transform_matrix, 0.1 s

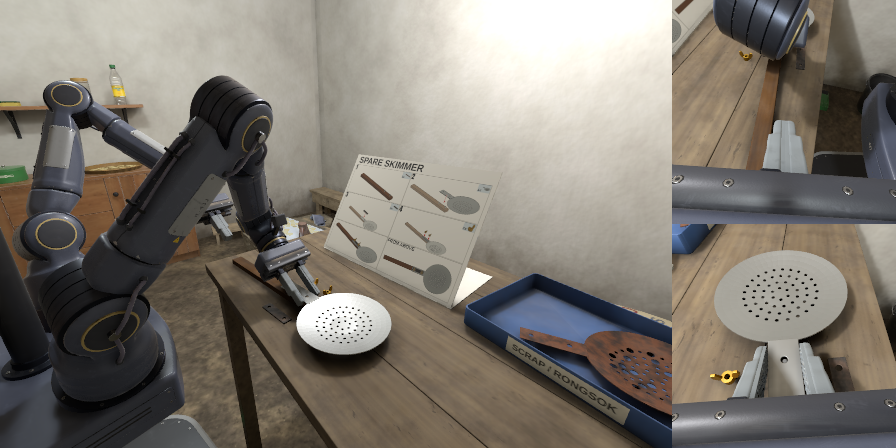R 383 -299 32, -6 -81 -58, -100 8 0, 31. L 371 -19 101, -3 -82 -57, -100 4 0, 0. Base. Camera 10 -726 400, 69 63 -35, 66 -75 -3
right matrix: -0.040 -0.997 -0.064 0.383 -0.580 0.075 -0.811 -0.299 0.814 0.004 -0.582 0.032; gripper: 0.031
left matrix: -0.024 -0.999 -0.033 0.371 -0.573 0.040 -0.819 -0.019 0.819 -0.001 -0.573 0.101; gripper: 0.000
base: 0.000 0.000 0.000

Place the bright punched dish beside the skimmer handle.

right matrix: -0.040 -0.997 -0.065 0.382 -0.579 0.076 -0.812 -0.298 0.815 0.005 -0.580 0.031; gripper: 0.001
left matrix: -0.024 -0.999 -0.033 0.371 -0.573 0.040 -0.819 -0.020 0.819 -0.001 -0.573 0.101
